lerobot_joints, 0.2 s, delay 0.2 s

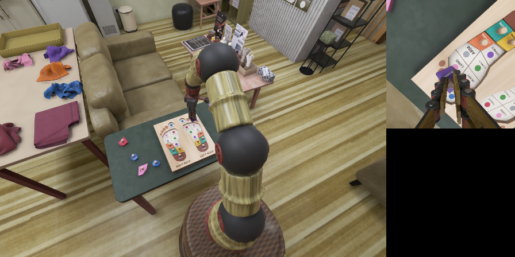R joints 18 31 30 80 0 38 -63, 632 -189 104, 1 0 -100, -71 70 -1, 10. Torso joints 287. Base. Camera 41 153 967, 48 -28 -83, -50 -87 0
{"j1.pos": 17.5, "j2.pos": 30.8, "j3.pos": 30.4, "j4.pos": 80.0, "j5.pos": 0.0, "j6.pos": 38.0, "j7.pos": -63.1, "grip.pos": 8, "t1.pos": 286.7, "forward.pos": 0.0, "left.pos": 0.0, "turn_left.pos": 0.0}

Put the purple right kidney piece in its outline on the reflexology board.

{"j1.pos": 11.4, "j2.pos": 23.9, "j3.pos": 34.0, "j4.pos": 88.5, "j5.pos": -0.1, "j6.pos": 33.1, "j7.pos": -18.1, "grip.pos": 5, "t1.pos": 286.7, "forward.pos": 0.0, "left.pos": 0.1, "turn_left.pos": 0.0}
